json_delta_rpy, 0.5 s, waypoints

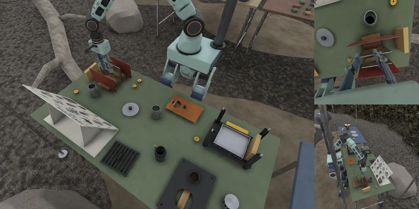R 347 -380 164, 0 2 -100, 6 -100 -2, 48. Base. Camera 862 321 866, -50 -33 -80, -54 84 0

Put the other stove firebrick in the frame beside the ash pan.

{"arm": {"position": {"x": 3.2, "y": -170.7, "z": -20.0}, "rotation": {"roll": -0.7, "pitch": -0.2, "yaw": 0.5}}, "base": {"forward": -0.1, "left": 0.0, "turn_left": 0.0}}
